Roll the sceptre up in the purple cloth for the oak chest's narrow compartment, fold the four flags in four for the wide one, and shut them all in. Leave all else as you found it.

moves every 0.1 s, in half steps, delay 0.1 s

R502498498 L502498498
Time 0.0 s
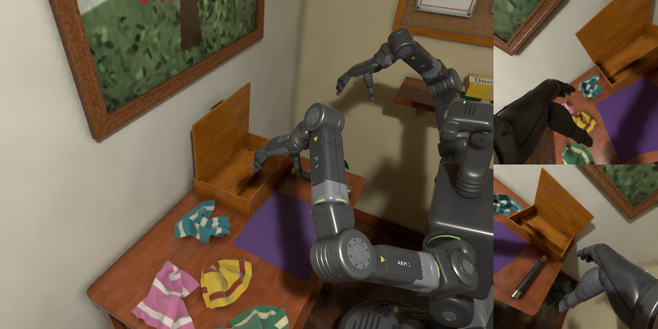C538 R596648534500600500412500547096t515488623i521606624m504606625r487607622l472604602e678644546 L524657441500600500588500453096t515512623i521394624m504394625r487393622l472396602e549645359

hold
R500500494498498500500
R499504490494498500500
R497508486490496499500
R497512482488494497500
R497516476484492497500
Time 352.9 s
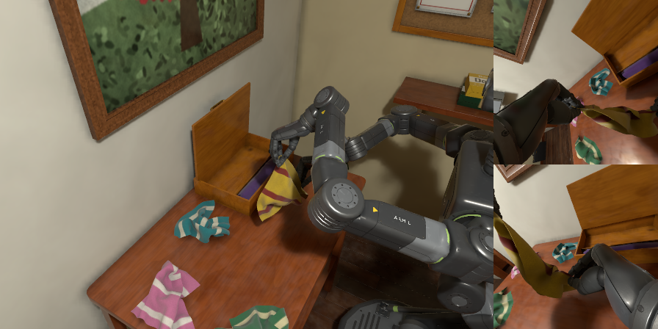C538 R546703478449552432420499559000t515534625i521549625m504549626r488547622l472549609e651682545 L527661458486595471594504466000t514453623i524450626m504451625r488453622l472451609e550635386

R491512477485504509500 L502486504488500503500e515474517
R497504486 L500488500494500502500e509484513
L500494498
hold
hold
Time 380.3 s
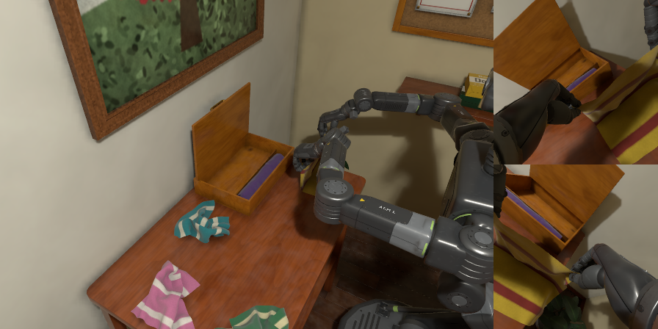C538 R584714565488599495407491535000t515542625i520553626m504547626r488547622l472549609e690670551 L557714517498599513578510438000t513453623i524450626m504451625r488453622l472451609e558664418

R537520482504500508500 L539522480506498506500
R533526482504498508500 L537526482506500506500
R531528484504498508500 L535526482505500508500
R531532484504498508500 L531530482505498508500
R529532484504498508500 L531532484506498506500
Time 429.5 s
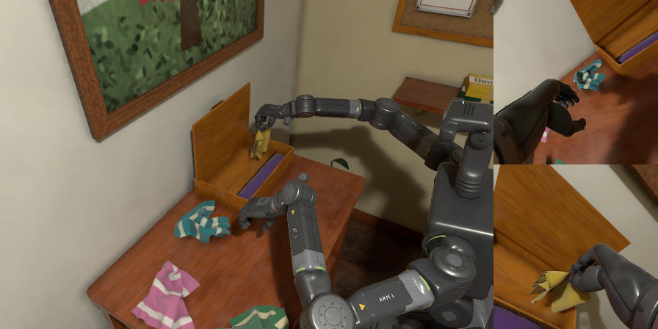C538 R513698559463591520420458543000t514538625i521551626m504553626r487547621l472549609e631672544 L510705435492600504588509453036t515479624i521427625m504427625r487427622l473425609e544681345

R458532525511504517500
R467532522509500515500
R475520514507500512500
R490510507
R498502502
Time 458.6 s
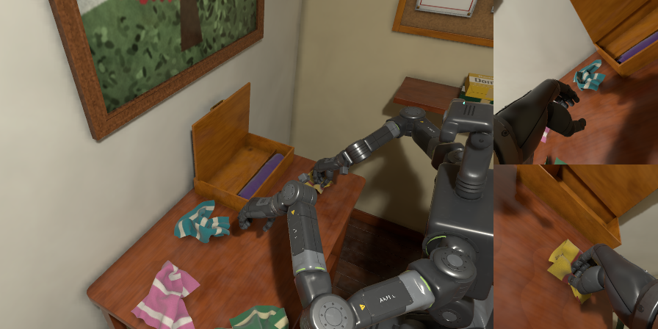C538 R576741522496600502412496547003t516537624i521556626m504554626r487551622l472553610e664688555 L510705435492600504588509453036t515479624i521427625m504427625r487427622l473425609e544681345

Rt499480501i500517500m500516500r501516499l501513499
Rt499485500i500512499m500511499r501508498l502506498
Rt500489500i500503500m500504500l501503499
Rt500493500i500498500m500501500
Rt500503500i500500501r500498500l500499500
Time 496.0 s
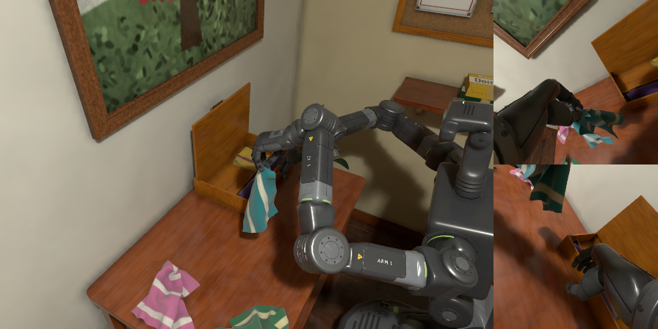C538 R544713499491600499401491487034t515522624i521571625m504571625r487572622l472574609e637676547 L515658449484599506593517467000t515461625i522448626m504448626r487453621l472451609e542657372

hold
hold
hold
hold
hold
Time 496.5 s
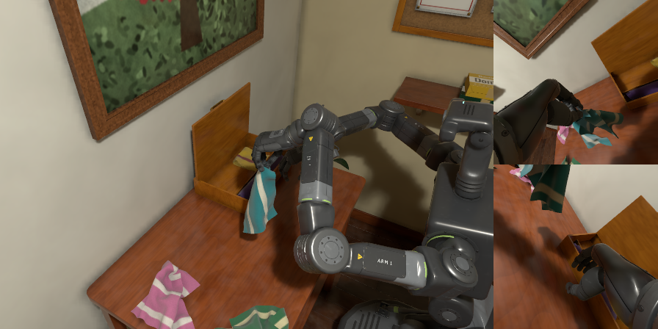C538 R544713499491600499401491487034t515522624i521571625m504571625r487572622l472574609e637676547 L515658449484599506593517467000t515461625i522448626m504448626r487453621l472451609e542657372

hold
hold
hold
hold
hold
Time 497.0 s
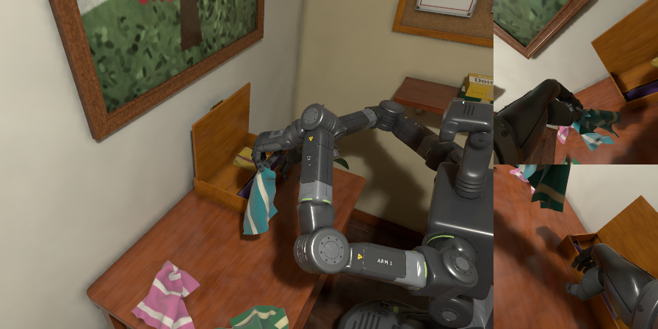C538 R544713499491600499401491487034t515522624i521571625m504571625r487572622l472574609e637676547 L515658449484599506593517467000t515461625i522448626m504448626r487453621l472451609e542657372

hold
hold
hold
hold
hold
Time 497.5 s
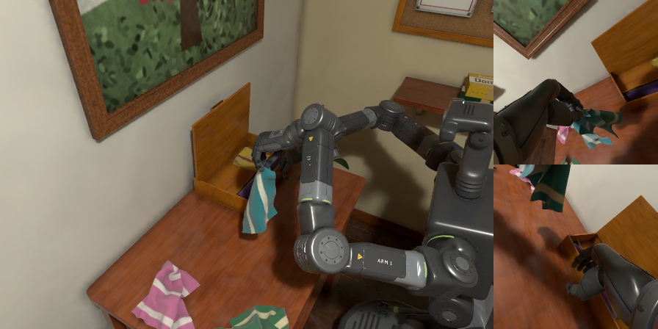C538 R544713499491600499401491487034t515522624i521571625m504571625r487572622l472574609e637676547 L515658449484599506593517467000t515461625i522448626m504448626r487453621l472451609e542657372

hold
hold
hold
hold
hold
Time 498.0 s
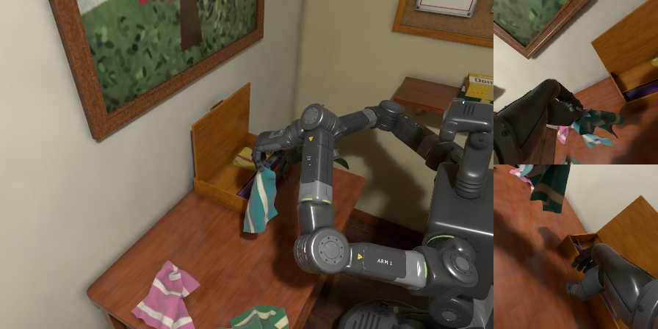C538 R544713499491600499401491487034t515522624i521571625m504571625r487572622l472574609e637676547 L515658449484599506593517467000t515461625i522448626m504448626r487453621l472451609e542657372

hold
hold
hold
hold
hold
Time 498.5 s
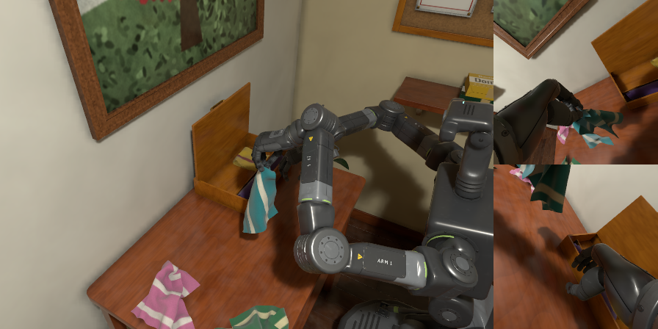C538 R544713499491600499401491487034t515522624i521571625m504571625r487572622l472574609e637676547 L515658449484599506593517467000t515461625i522448626m504448626r487453621l472451609e542657372

hold
hold
hold
hold
hold
R502496494494506502500
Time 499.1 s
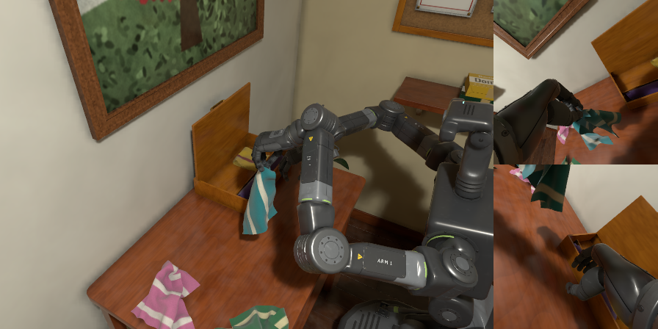C538 R544713499491600499401491487034t515522624i521571625m504571625r487572622l472574609e637676547 L515658449484599506593517467000t515461625i522448626m504448626r487453621l472451609e542657372

R503494486488512503500
R503492480482518505500
R506492474478522507500
R506492472474524506500
R506492472474524506500
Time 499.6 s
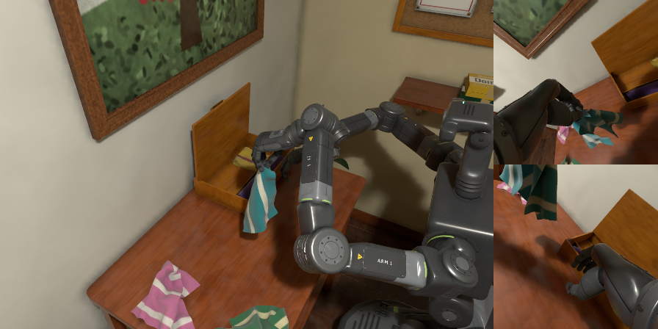C538 R544712494486598486401487503034t515522624i521571625m504571625r487572622l472574609e637678548 L515657449484599506593517467000t515461625i522448626m504448626r487453621l472451609e542657372

R506492472474524506500
R506492472474524504500e500508500
R506492472474524504500
R506492472476524507500
R506494470474524506500
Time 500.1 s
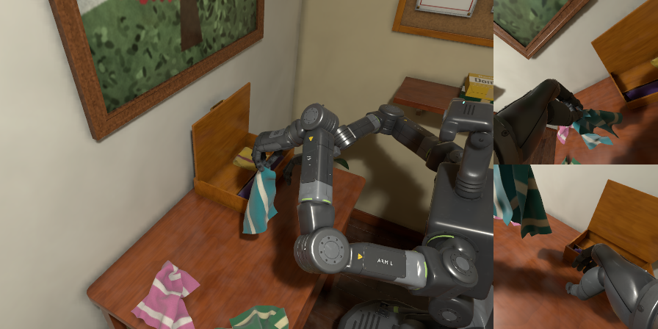C538 R545710486476591467405486528034t515522624i521571625m504571625r487572622l472574609e638681548 L515657449484599506593517467000t515461625i522448626m504448626r487453621l472451609e542657372

R504492470474524506500
R504494470474524506500
R504492472476524507500
R504494470474524506500
R502494470474524506500
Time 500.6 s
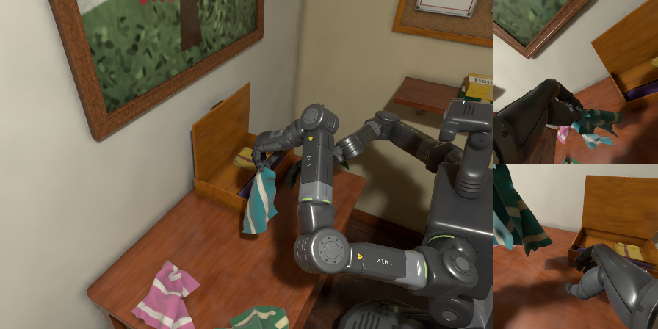C538 R545708478462580453415490552034t515522624i521571625m504571625r487572622l472574609e636687547 L515658449484599506593517467000t515461625i522448626m504448626r487453621l472451609e542657372

R500496472478524507500e479520487
R498496470479526509500e471520482
R498496468483526515500e467526478
R498498468485528517500
R496496470489528519500
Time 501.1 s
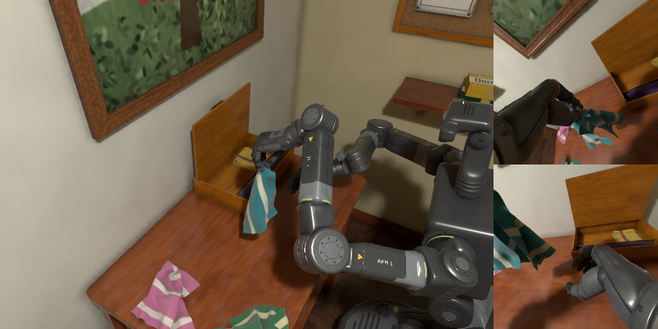C538 R544707470444566450430494571034t515522624i521571625m504571625r487572622l472574609e629693543 L515658449484599506593517467000t515461625i522448626m504448626r487453621l472451609e542657372

R496496470489528519500
R494498470489528519500
R492498467489530519500e449528447
R490498467489530517500e449524443
R490496467487528519500e452524439
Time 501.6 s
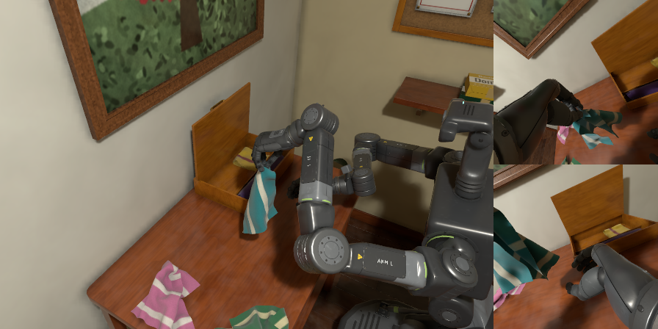C538 R541706463422549462452492588034t515522624i521571625m504571625r487572622l472574609e618702532 L515657449484599506593517467000t515461625i522448626m504448626r487453621l472451609e542657372

R490498469489528519500e456528435
R490498469489528519500e462538430
R490498467489530519500e469548420
R490498469489528517500e475552418
R493498476491524515500e482540433
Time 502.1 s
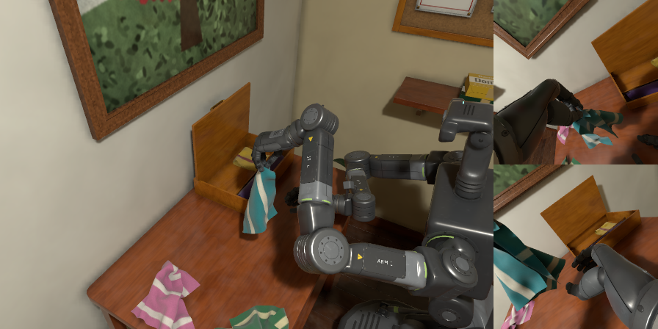C538 R537705455407532480478496597034t515522624i521571625m504571625r487572622l472574609e607711514 L515657449484599506593517467000t515461625i522448626m504448626r487453621l472451609e542657372

R495500482493518512500e489528451
R498498492496508506500e496514474
hold
hold
hold
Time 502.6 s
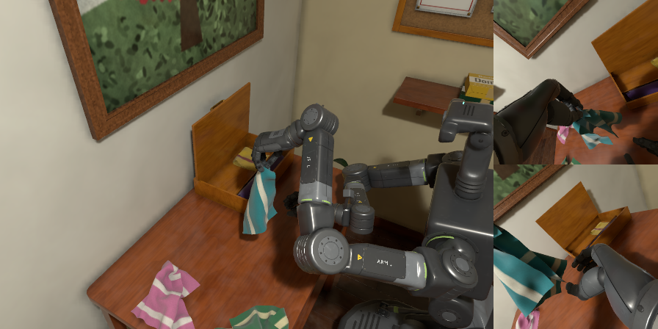C538 R535704452404525488488500599034t515522624i521571625m504571625r487572622l472574609e604717503 L515658449484599506593517467000t515461625i522448626m504448626r487453621l472451609e542657372

hold
hold
hold
R504498502
hold
hold
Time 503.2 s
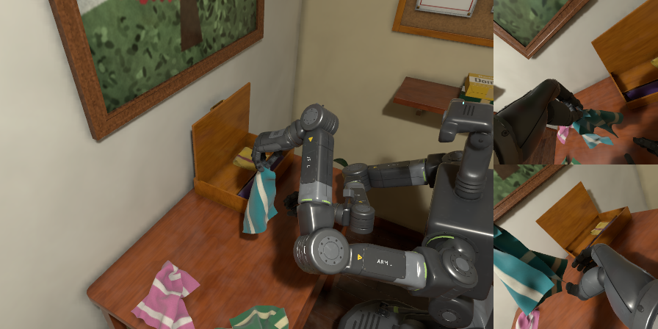C538 R536704452404525488488500599034t515522624i521571625m504571625r487572622l472574609e604717503 L514658449484599506593517467000t515461625i522448626m504448626r487453621l472451609e542657372

hold
hold
R496498500
R488500499e503510490
R476504497
R470506494
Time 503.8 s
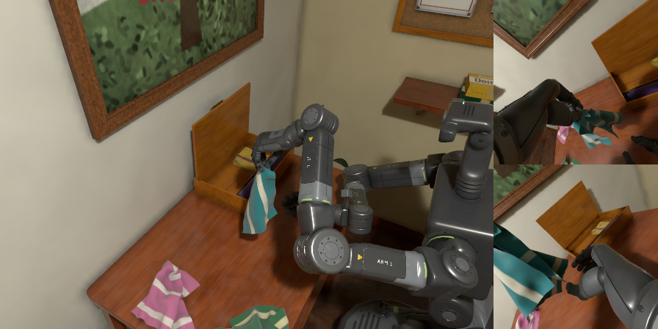C538 R533705452404525488488500599034t515522624i521571625m504571625r487572622l472574609e604718502 L514657449484599506593517467000t515461625i522448626m504448626r487453621l472451609e542657372

R468506494
R466506496
R466506496e489484491
R468506494e486482493
R474502496e491488491
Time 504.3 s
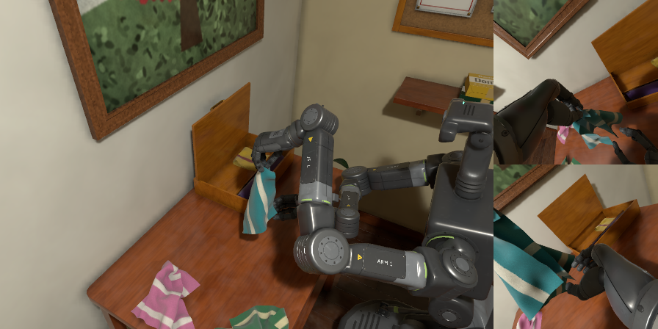C538 R524707451404525488488499599034t515522624i521571625m504571625r487572622l472574609e603717499 L514658449484599506593517467000t515461625i522448626m504448626r487453621l472451609e542657372

R482502497
hold
R500498500
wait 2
Rt500503500i500499500m500497500r500497500l500498500
Rt500505500i500496500m500495500r500494500l500495500
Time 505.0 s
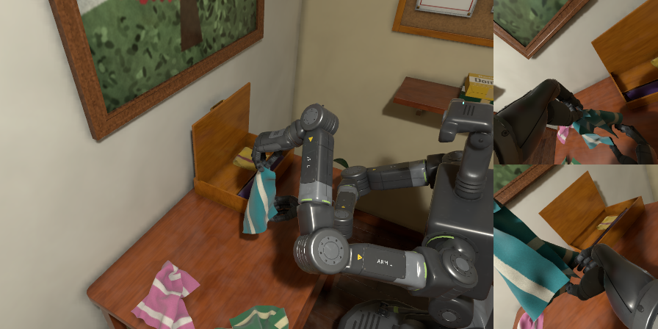C538 R520708450404525488488500599034t515522624i521571625m504571625r487572622l472574609e602716498 L514658449484599506593517467000t515461625i522448626m504448626r487453621l472451609e542657372

Rm500495500
Rt500504500m500495500r500494500l500495500
Rt500504500i500497500m500495500r500494500l500495500
Rt500504500i500497500m500495500r500494500l500494500
Rt500504500i500497500m500495500r500494500l500494500
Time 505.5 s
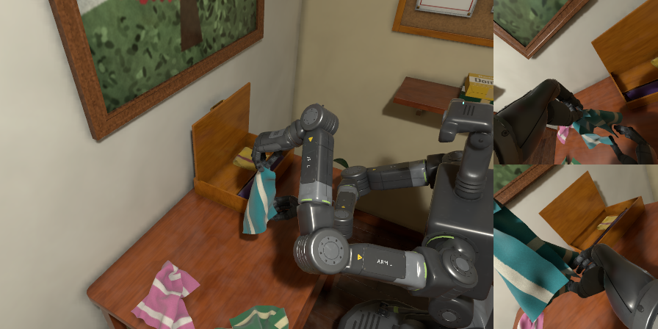C538 R520708450404525488488500599021t515529624i521566625m504563625r487563622l472566609e602716498 L514658449484599506593517467000t515461625i522448626m504448626r487453621l472451609e542657372

Rt500504500i500497500m500495500r500494500l500494500
Rt500504500i500497500m500495500r500494500l500494500
Rt500504500i500497500m500495500r500494500l501494500
Rt500504500i500496500m500494500r500495500l501494500
Rt500504500m500494500l501495500
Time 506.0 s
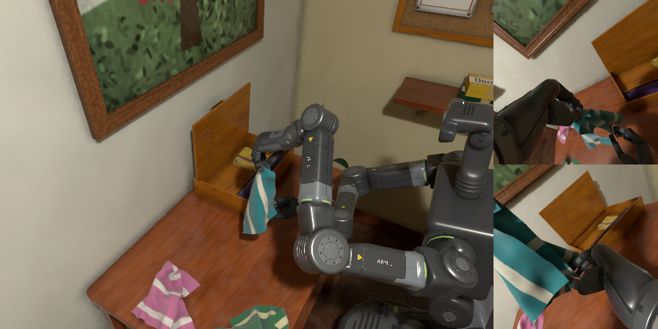C538 R520708450404525488488500599009t515535624i521561625m504556626r487554622l472557610e602716498 L514658449484599506593517467000t515461625i522448626m504448626r487453621l472451609e542657372

Rt500504500i500496500
Rt500504500i500496500m500496499r500497500l500497500
Rt500505500i500496500m500495499r500495500l500496500
Rt500505500i500496500m500496500
Rt500506500i500496500
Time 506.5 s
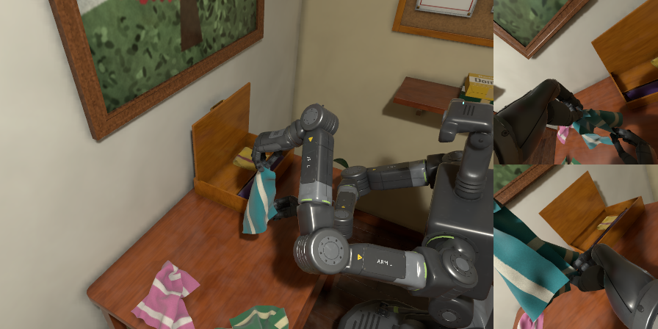C538 R520708450404525488488500599000t515539625i521556625m504550626r487548622l472551610e602716498 L514658449484599506593517467000t515461625i522448626m504448626r487453621l472451609e542657372

Rt500507499i500495500
Rt499507499i500495500
Rt499503499i500493499
Rt499504498
Rt500514496i499491497m501495498
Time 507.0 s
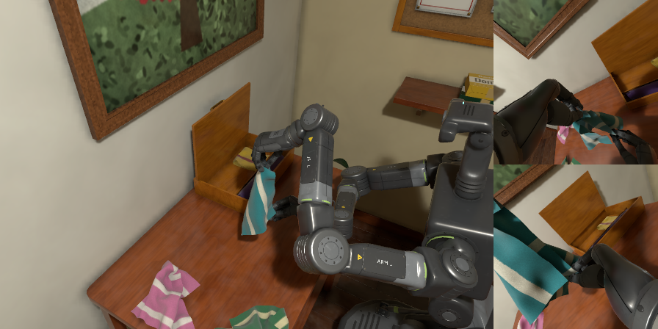C538 R520708450404525488488500599000t515540626i522553626m503549627r487547622l473549610e602716498 L514658449484599506593517467000t515461625i522448626m504448626r487453621l472451609e542657372

Rt501523492i498488495m501493496
Rt502530489i498485494m501492496
hold
hold
hold
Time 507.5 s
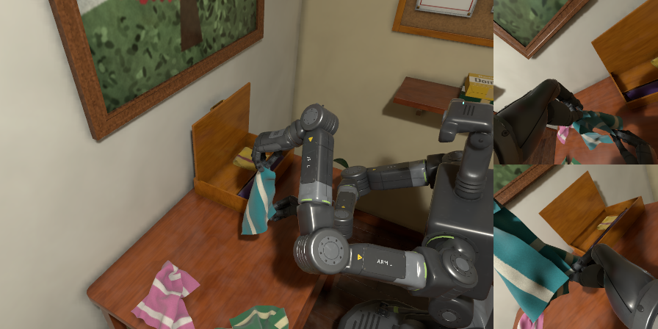C538 R520708450404525488488500599000t515542626i522553626m503549627r487547622l473549610e602716498 L514658449484599506593517467000t515461625i522448626m504448626r487453621l472451609e542657372

hold
hold
hold
hold
hold
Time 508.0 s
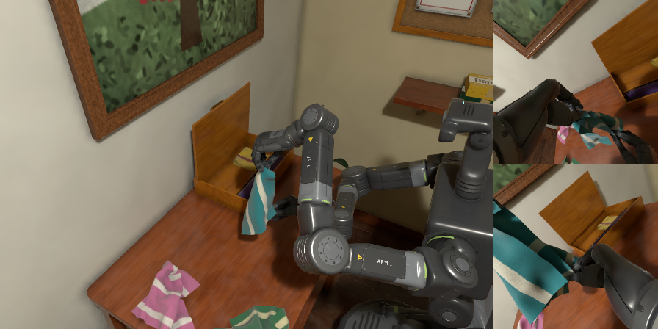C538 R520708450404525488488500599000t515542626i523553626m503549627r487547622l473549610e602716498 L514658449484599506593517467000t515461625i522448626m504448626r487453621l472451609e542657372

hold
hold
hold
hold
hold
hold
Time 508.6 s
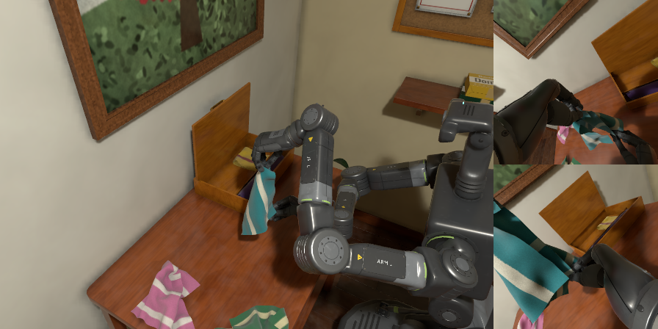C538 R520708450404525488488500599000t515542626i523553626m503549627r487547622l473549610e602716498 L514658449484599506593517467000t515461625i522448626m504448626r487453621l472451609e542657372

hold
hold
hold
R509494511502496496500e503490520 L504500500500502500500
R515490523502490492500e507480543 L506504498502504498500
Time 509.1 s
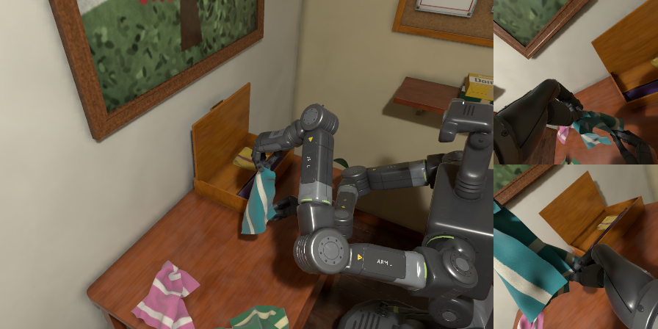C538 R520708450404525488487500599000t515542626i523553626m503549627r487547622l473549610e602716498 L514658449484599506593517466000t515461625i522448626m504448626r487453621l472451609e542657372

R522484537505482486500e518478565 L508506498502506496500
R527482544507476482500e527480576 L508508498502506496500
R531478548509474481500e533478582 L508510498502508496500
R531478548507474480500e537476576 L508512496502508494500
R529478548507472480500e542474575 L506512496502508494500
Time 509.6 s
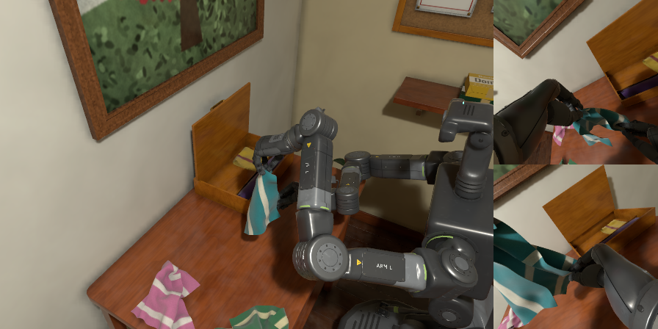C538 R527705460412540473469497595000t515543626i523553626m503549627r487547622l473549610e607711514 L516660449488599509591514461000t515461625i522448626m504448626r487453621l472451609e542659370

R529478546509472481500e544472571 L508510496502508496500
R529480546509474479500e546470565 L508512498502508496500
R529476546507474480500e546466559 L508510498502508494500
R525474544509474481500e545462555 L508512498502508494500
R524474540511474481500e537460544 L508514500502508494500
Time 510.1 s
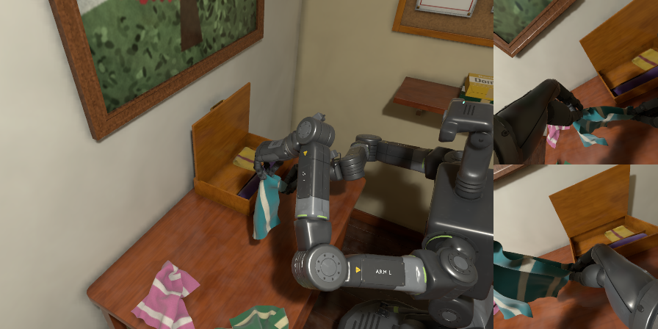C538 R534700471430557457446498584000t515543625i523553626m503549627r487547622l473549610e618703532 L517664448494599512589511455000t515461625i522448626m504448626r487453621l472451609e541663366

R518470535515476483500e530456534 L508512500504506496500
R516470529521478485500 L508512500504506496500
R514466527523480487500 L508512500504508496500
R513468525523480487500 L506512500504508494500
R511464525523478485500 L506512500504508494500
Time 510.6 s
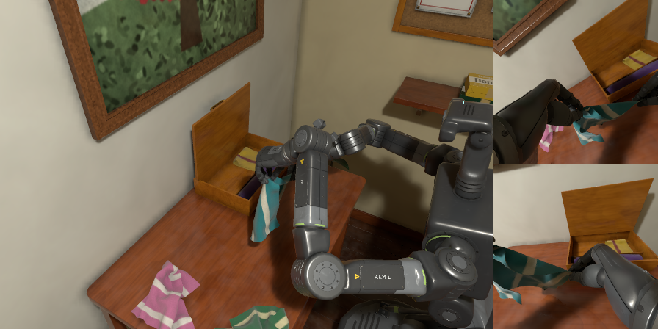C538 R539693480449573455430494571000t515543625i523553626m503549627r487547622l473549610e626692541 L519668448499599515586509450000t515461625i522448626m504448626r487453621l472451609e541667364

R509464523523478485500 L506512500504508496500
R511462525523480485500 L508512502504508496500
R513464523523480487500 L508514504504506494500
R511464523523478487500 L508514504504506494500e501510490
R509464523523478487500 L508514504504508496500
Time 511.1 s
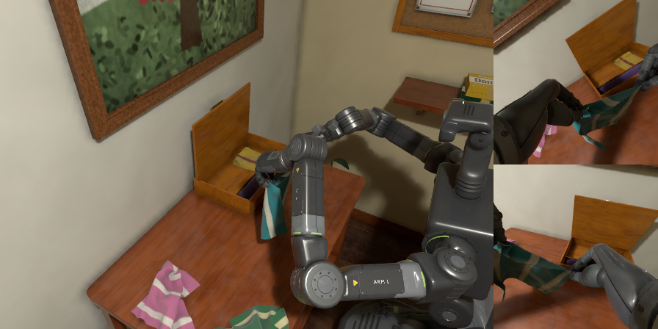C538 R542685486467587464416491554000t515543625i523553626m503549627r487547622l473549610e628681543 L520672449505598519583507444000t515461625i522448626m504448626r487453621l472451609e540671362

R509464521523478487500 L508514504504508496500
R507468516523480487500 L508514504504506496500
R505478508515488491500 L506508502504504498500
R504490502
hold
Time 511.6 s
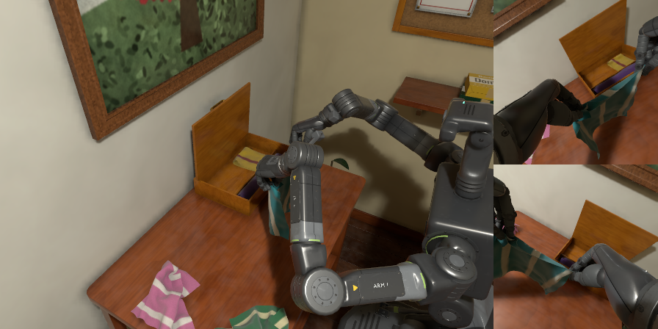C538 R544678491481595475408492539000t515544625i523553626m503549627r487547622l473549610e627672541 L522676451508597522580507440000t515461625i522448626m504448626r487453621l472451609e540674359

hold
R502486504508496496500 L506504502504500496500
R504474508514490493500 L508514506508496493500
R504470506516494495500 L510522507517490491500
R502474504514500497500 L509524509521482489500
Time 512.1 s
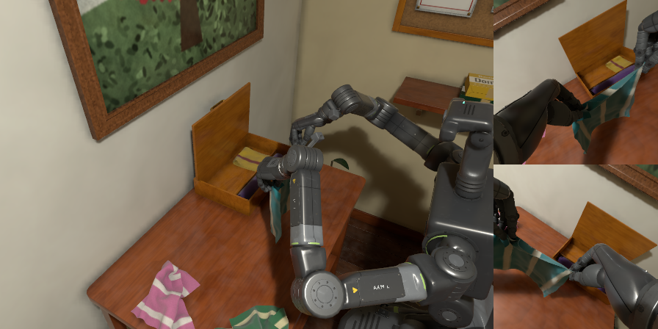C538 R544675492485597481406493535000t515544625i523553626m503549627r487547622l473549610e626669540 L523678452511596527581507442000t515461625i522448626m504448626r487453621l472451609e540676358

R502478502514502499500 L511524509523480487500
R502476502514502499500 L513524511523480487500
R500476502512502499500 L515526513523478487500
R498476500512504499500 L513526513523478487500
R498478498512504499500e491472483 L513528513525478487500
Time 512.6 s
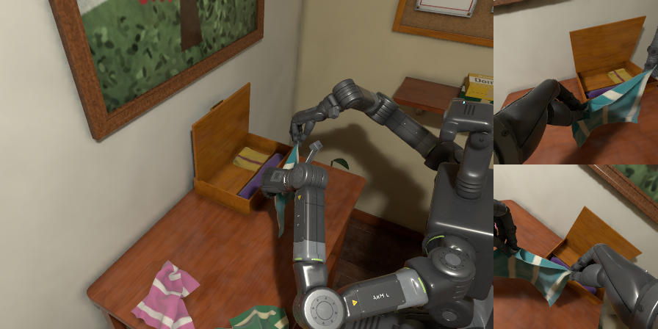C538 R544670493487599493407490535000t515544625i523553626m503549627r487547622l473549610e624663537 L526685455514586548591507460000t515461625i522448626m504448626r487453621l472451609e541684354

R498478498512502499500e493470484 L513526515525480489500
R498478498512502499500 L515526515523480487500
R498480498514502499500 L515526515523478487500
R498480496514504499500 L515526517523478487500e504528500
R498482496512504499500 L515524519523478489500e504528504
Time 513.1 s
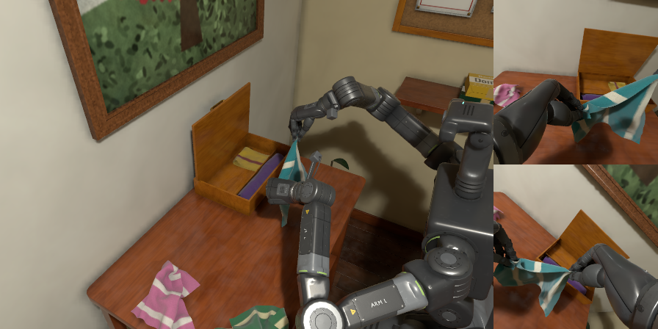C538 R542665493488599505408487536000t515544625i523553626m503549627r487547622l473549610e622656532 L529692460512572569598503480000t515461625i522448626m504448626r487453621l472451609e543693351

R498482496510502499500 L517524521522478493500
R498482496510502499500 L519524523522476497500
R496484496512502499500 L518524525522476501500
R496486494512502497500 L518522527524476503500
R496488494510502497500 L518522529524476503500
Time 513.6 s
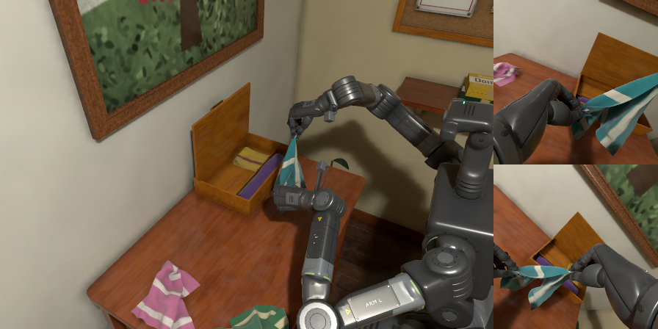C538 R541661492490598516408485537000t515544625i523553626m503549627r487547622l473549610e619651527 L532698466498556583600502501000t515461625i522448626m504448626r487453621l472451609e543702355

R496488492510504499500 L520522529524476503500
R495490492510504499500 L520520531522474503500e507546557
R495490492510502499500 L520520531522474503500
R496490494510502499500 L518520533524474503500
R496490492510502499500e497478480 L518520531522476503500
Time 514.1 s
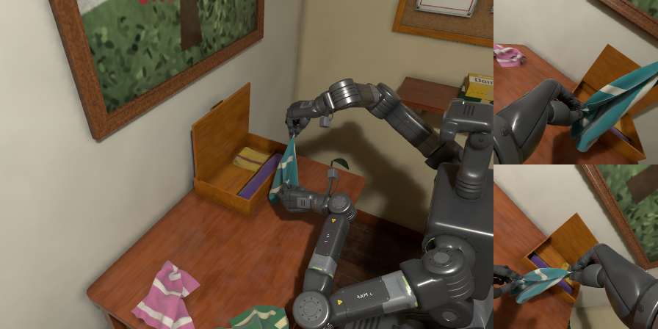C538 R539659490493597525409483538000t515544625i523553626m503549627r487547622l473549610e616647522 L535702475477536590597502524000t515461625i522448626m504448626r487453621l472451609e545715369

R496492494508502498500e501476482 L516516525518480503500
R498492494506502498500e501480484 L513512517512486501500
Re502488492 L505508508506492500500
L502502504
hold
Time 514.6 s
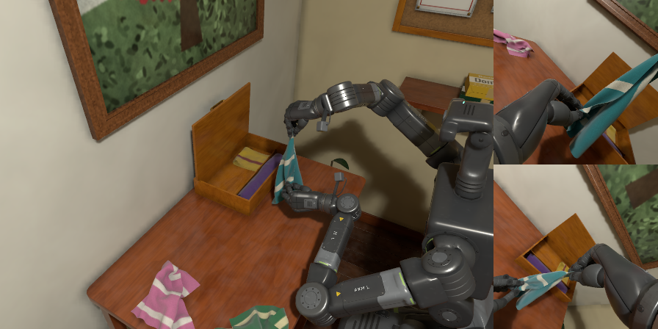C538 R538658489495595531409483538000t515544625i523553626m503549627r487547622l473549610e616642518 L538705480464524590593499537000t515461625i522449626m504448626r487453621l472451609e550724380

hold
hold
hold
hold
hold
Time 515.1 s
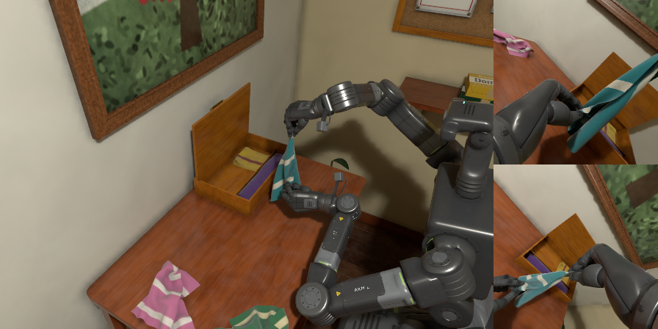C538 R538658489495595531409483538000t515544625i523553626m503549627r487547622l473549610e616642518 L538706480464524590593499537000t515461625i522449626m504448626r487453621l472451609e550724381

hold
hold
hold
hold
hold
